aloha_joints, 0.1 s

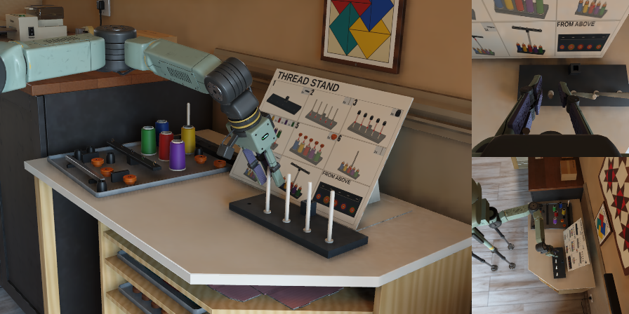R joints -13 92 93 107 119 87 90, 715 -325 100, 50 -3 -87, -10 -100 -2, 30. Torso joints 603. Base. Camera -231 -1182 538, 67 68 -30, 72 -69 2
[-0.221, 1.613, 1.624, 1.871, 2.070, 1.522, 1.564, 0.25, 0.603, 0.000, 0.000, 0.000]

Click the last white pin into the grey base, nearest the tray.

[-0.228, 1.664, 1.567, 1.869, 2.005, 1.554, 1.586, 0.25, 0.604, 0.000, 0.000, 0.000]
